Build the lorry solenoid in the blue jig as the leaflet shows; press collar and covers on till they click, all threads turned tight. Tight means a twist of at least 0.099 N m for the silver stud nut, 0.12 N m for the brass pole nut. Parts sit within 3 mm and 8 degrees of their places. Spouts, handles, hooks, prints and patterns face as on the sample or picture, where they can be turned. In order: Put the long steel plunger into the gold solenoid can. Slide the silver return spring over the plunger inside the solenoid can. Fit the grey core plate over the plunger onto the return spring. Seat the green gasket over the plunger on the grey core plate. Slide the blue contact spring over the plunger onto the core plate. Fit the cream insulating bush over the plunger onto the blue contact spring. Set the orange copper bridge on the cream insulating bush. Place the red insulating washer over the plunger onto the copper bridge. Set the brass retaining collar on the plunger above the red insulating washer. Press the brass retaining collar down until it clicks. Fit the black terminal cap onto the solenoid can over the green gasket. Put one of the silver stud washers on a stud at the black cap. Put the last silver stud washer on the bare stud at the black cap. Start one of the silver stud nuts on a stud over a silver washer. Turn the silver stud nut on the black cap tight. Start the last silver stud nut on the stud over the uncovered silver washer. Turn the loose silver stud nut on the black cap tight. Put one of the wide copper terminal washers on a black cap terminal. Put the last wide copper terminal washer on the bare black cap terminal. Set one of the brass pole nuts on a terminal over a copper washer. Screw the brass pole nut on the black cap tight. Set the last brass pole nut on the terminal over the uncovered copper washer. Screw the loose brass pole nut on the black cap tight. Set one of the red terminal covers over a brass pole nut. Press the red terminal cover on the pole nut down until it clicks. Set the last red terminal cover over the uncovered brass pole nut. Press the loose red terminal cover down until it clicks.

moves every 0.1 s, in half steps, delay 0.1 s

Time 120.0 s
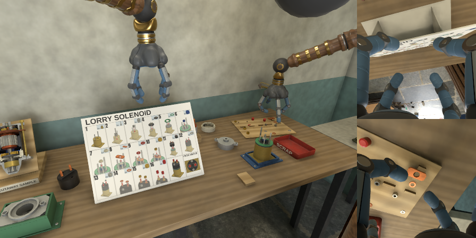C525 R638630529500600500598500482046t500467663i646500657m500533663r355500658e712510474 L473561424500600500562500579086t500552679i553500679m500447679r447500679e441471326

hold
hold
hold
hold
R502510499500492500500
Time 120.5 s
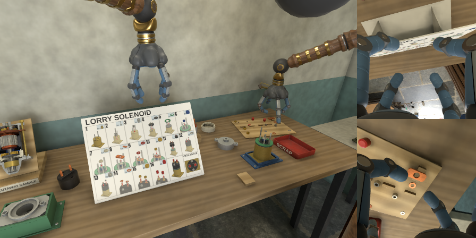C525 R638630528500600500598500482046t500467663i646500657m500533663r355500658e712510473 L473561424500600500562500579086t500552679i553500679m500447679r447500679e441471326

R502522499500486500500
R501530498500490500500
R501530498
R502524499
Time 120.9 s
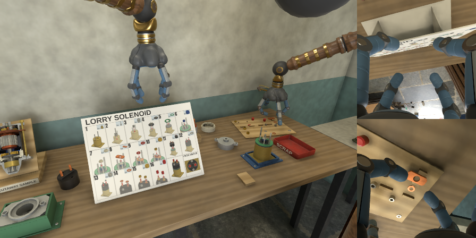C525 R638636528500600500599500489046t500467663i646500657m500533663r355500658e710514474 L473561424500600500562500579086t500552679i553500679m500447679r447500679e441471326

R502516499
R502508499
R501504498
hold
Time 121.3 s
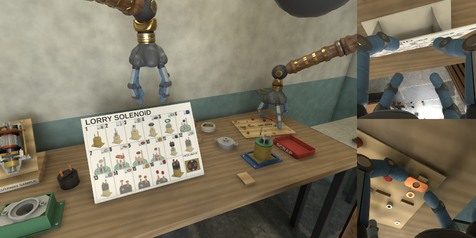C525 R638639528500600500599500489046t500467663i646500657m500533663r355500658e709515473 L473561424500600500562500579086t500552679i553500679m500447679r447500679e441471326

hold
Rt500502500m500497500
Rt500504500m500495500
hold
Rt500503500m500495500
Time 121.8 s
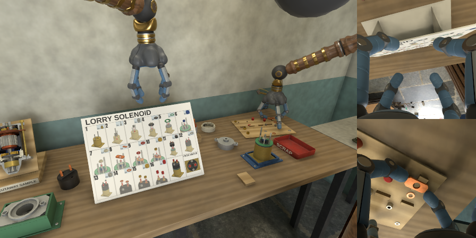C525 R638639528500600500599500489041t500470663i646500657m500530663r355500658e709515473 L473561424500600500562500579086t500552679i553500679m500447679r447500679e441471326

Rt500506500m500498500
Rt500503498i499500501m500497498r501500501
Rt500504497i493500506m500495496r505500505
Rr508500506
